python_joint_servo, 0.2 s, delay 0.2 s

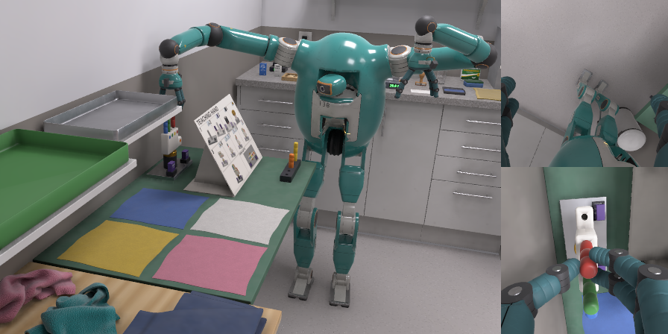R joints 90 93 -87 67 -72 85 83, 451 -595 232, -1 2 -100, 3 100 2, 7, tips 0 -12 145, 12 13 147, -12 12 146. L joints 79 88 -34 123 -66 109 0, 340 296 353, 0 0 -100, 50 -87 0, 126, tips 0 75 145, 12 -74 147, -12 -74 147. Torso joints 469. Base. Camera 2300 161 776, -91 -22 -36, -24 97 3
right.servo_j([1.570, 1.628, -1.515, 1.162, -1.250, 1.480, 1.452])
right.gripper.move(0.007)
right.move_thumb(0.000, -0.012, 0.145)
right.move_index(0.012, 0.013, 0.147)
right.move_middle(-0.012, 0.012, 0.146)
left.servo_j([1.385, 1.537, -0.593, 2.140, -1.149, 1.905, 0.006])
left.gripper.move(0.126)
left.move_thumb(0.000, 0.075, 0.145)
left.move_index(0.012, -0.074, 0.147)
left.move_middle(-0.012, -0.074, 0.147)
torso.move(0.469)
base.move(0.000, 0.000, 0.000)

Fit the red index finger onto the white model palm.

right.servo_j([1.557, 1.625, -1.517, 1.163, -1.247, 1.465, 1.451])
right.gripper.move(0.000)
right.move_thumb(0.000, -0.006, 0.143)
right.move_index(0.012, 0.006, 0.145)
right.move_middle(-0.012, 0.009, 0.145)
